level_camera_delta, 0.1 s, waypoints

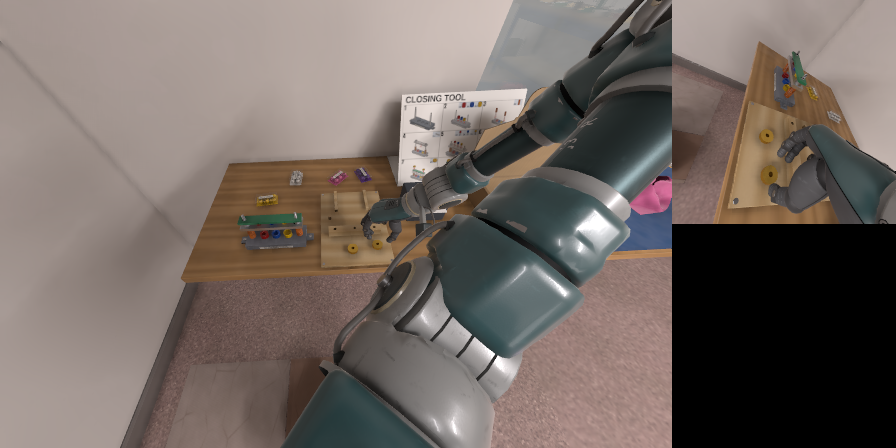R 110 505 369, 1 100 0, -93 0 37, 38, tips 15 20 124, 24 74 125, 6 73 125, -10 40 65, -21 39 59. Base. Head -54 50. Camera 570, -2 77 63, 100 2 0

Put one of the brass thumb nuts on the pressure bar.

R500533502500502500499t500500500i500501500m501501500r500501500l500500500 B500500500 E503500
